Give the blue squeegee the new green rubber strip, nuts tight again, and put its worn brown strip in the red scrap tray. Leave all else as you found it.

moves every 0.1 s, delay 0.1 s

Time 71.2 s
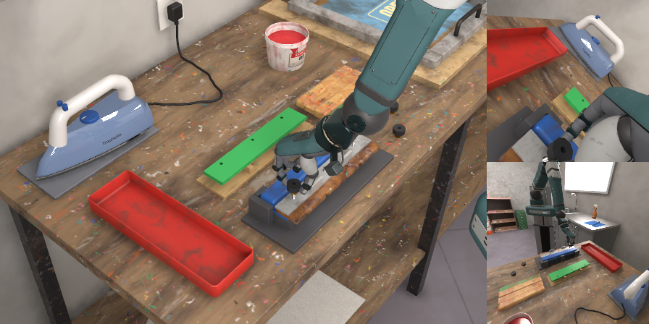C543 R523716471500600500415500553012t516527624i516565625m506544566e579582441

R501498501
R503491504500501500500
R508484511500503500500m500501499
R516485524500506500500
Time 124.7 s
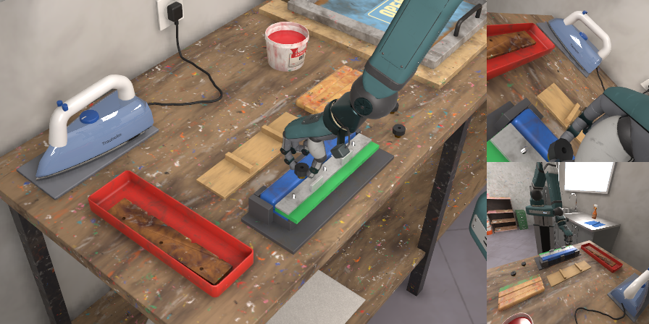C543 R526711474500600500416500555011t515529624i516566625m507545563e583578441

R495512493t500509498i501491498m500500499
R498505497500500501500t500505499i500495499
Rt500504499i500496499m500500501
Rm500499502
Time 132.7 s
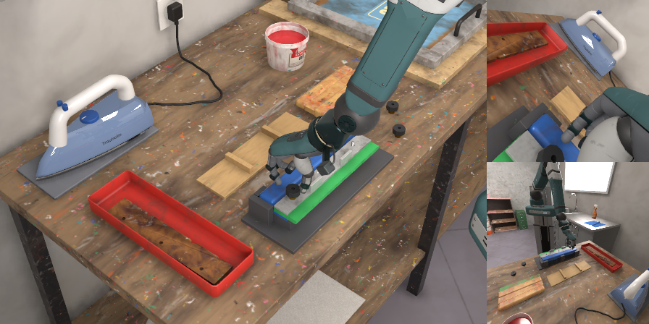C543 R521719473501600500415501552022t509519624i515569625m506543574e577585443

R501500479t509507500
R523500480t506509499
R527499495500502500500t501503500
R516499512500504500500t498500500
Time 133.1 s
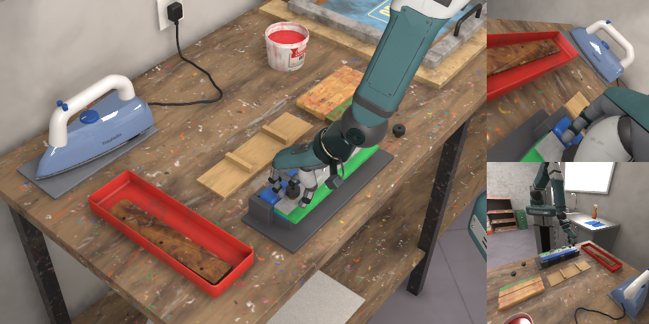C543 R524719465500600500413500549017t518525624i515570625m506543574e577583440

R511500521500506500500
R517501522500506500500t498499500
R510500518i499492499
R494500514i500491499
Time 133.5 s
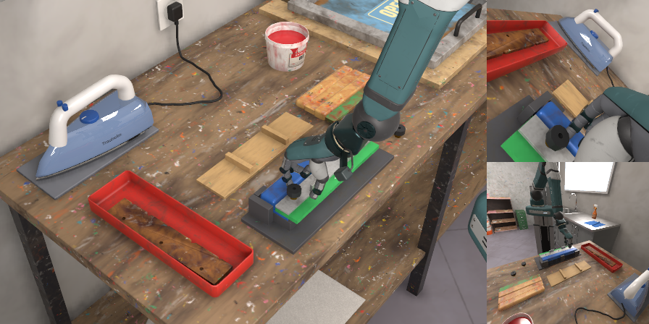C543 R529719472500600500417500555020t515524624i515574626m506543574e579582443

R488500509i500497500
Ri501500500
Ri500501500
hold
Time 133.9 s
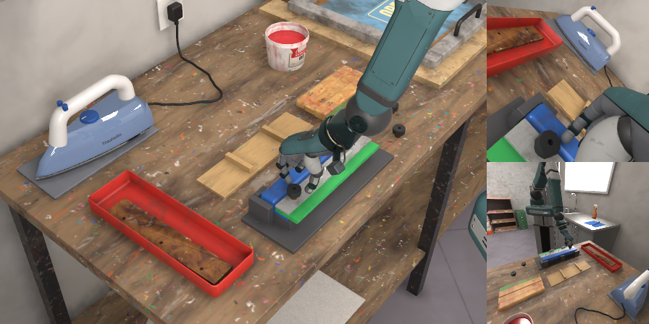C543 R526719475500600500417500555018t515524624i515569625m506543574e579584444

R498500501
R491500506
R485500508
R487500497500498500500
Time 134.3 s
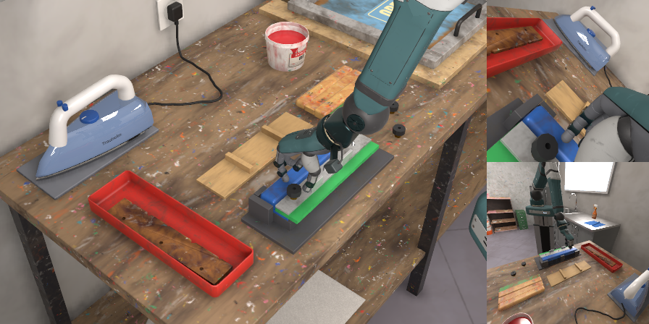C543 R524718476500600500417500555018t515524624i515570625m506543574e579584444

R491500483500496500500
R489499478500495500500
R486499480500495500500t507502500
R502499480t509506500
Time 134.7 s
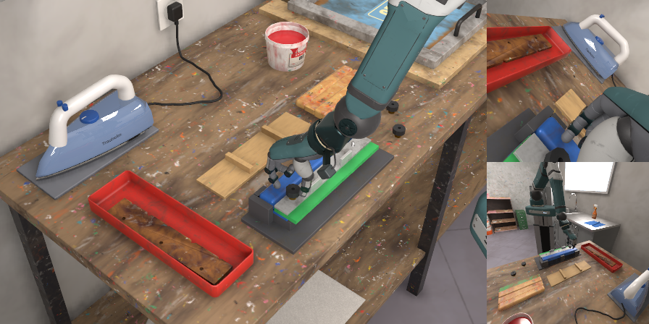C543 R520718470500600500414500551024t510517625i515570625m506543574e577585442

R523500480t507509499
R526499494500502500500t502504500
R515499512500504500500t499500500
R512501521500506500500
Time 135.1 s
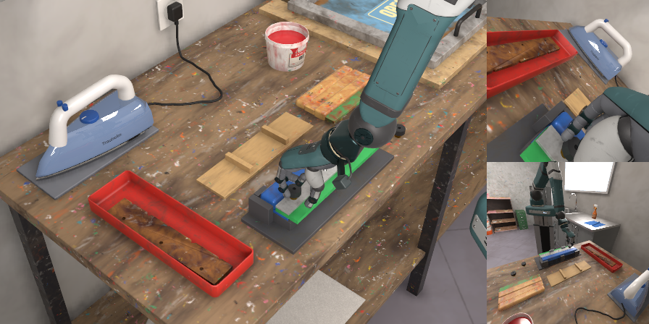C543 R525718465500600500413500550018t518525624i516573626m506544574e578582440

R516501523500506500500t498499500
R501500523i499491499
R478499521i500491499
R474500506500498499500i500497500
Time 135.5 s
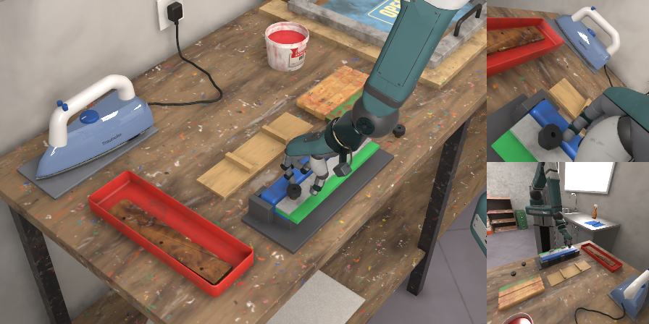C543 R526718474499600500417500555018t515524624i515570625m506543574e579583444

R485501488500496500500i500501500
R489499480500495501500
R486499481500495501500t507503500
R493500484t508506500
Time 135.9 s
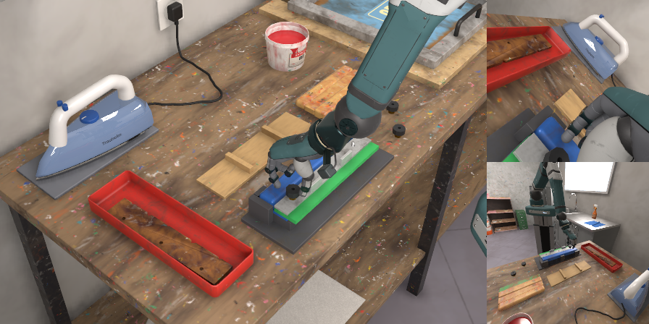C543 R520718470500600500414500551024t510518625i515570625m506544574e577585442

R507500489501497499500t507508499
R516500500503492493500t502504500
R513501509507484488500t499500500
R505502508514474488500
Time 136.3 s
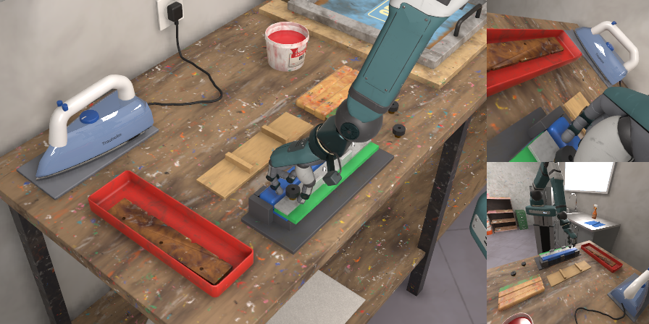C543 R522718468506600504410504543017t517525624i515570625m506544574e577584440

R502502501521466491500t498504500i500495500
R502501495525464495500i500496500
R503502494525467498500t499505500i500496500
R502501497517480499500t500504500i500501500
